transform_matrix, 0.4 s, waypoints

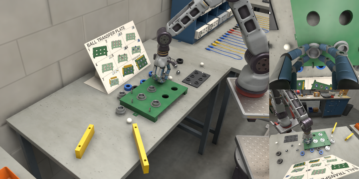R 811 3 68, -1 0 -100, 60 80 0, 26, tips 20 -20 146, 18 22 147, -18 20 147, -18 -22 147. Base. Camera 925 1269 892, 2 -81 -58, -100 -3 1
matrix: -0.801 0.599 -0.006 0.811 0.599 0.801 0.002 0.003 0.006 -0.002 -1.000 0.068; gripper: 0.026; thumb: 0.020 -0.020 0.146; index: 0.018 0.022 0.147; middle: -0.018 0.020 0.147; ring: -0.018 -0.022 0.147
base: 0.000 0.000 0.000

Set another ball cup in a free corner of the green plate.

matrix: -0.800 0.600 -0.005 0.811 0.600 0.800 0.002 0.003 0.005 -0.001 -1.000 0.052; gripper: 0.012; thumb: 0.018 0.002 0.136; index: 0.018 -0.012 0.131; middle: -0.018 -0.013 0.131; ring: -0.018 0.011 0.131
